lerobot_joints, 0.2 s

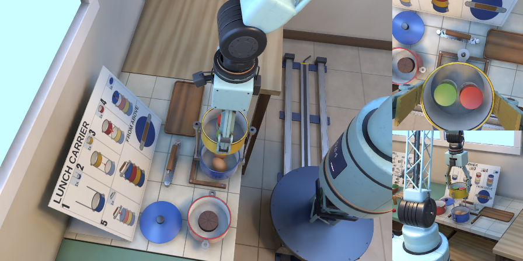R joints -10 16 133 0 30 8, 527 90 1072, 0 0 -100, 4 -100 0, 123. Torso joints 156. Camera 542 559 1836, 7 -50 -86, -99 -15 1
{"j1.pos": -10.2, "j2.pos": 16.5, "j3.pos": 133.2, "j4.pos": 0.1, "j5.pos": 30.0, "j6.pos": 7.9, "grip.pos": 70, "t1.pos": 155.7}

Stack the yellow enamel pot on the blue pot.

{"j1.pos": -10.2, "j2.pos": 17.3, "j3.pos": 133.7, "j4.pos": 0.1, "j5.pos": 28.8, "j6.pos": 7.9, "grip.pos": 64, "t1.pos": 155.8}
